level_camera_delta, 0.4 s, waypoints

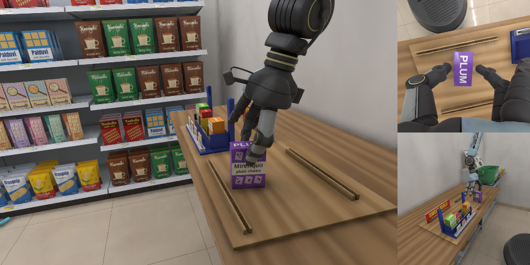R 98 218 463, -31 95 5, 3 -4 100, 56, tips 0 -41 176, 30 122 159, 0 38 178, -30 125 157. Camera 1126, -3 36 93, 100 7 0

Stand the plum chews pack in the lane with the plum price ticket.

R500500500500500500477t500513500i500503498m500487500r500500501
